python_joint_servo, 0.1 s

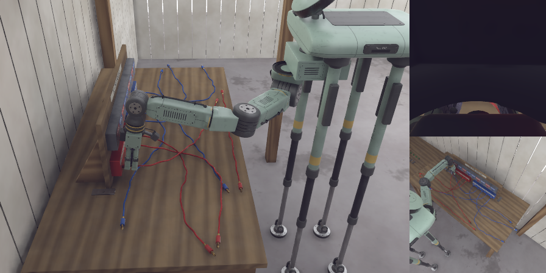R joints -59 96 80 64 -90 -92 -6, 836 288 67, 17 0 -99, 1 -100 0, 20. Torso joints 576. Base. Camera 645 1427 938, -5 -83 -56, -100 5 1
arm.servo_j([-1.028, 1.676, 1.404, 1.120, -1.572, -1.600, -0.107])
arm.gripper.move(0.020)
torso.move(0.576)
base.move(0.000, 0.000, 0.000)

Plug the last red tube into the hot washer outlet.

arm.servo_j([-1.050, 1.683, 1.393, 1.153, -1.577, -1.612, -0.128])
arm.gripper.move(0.030)
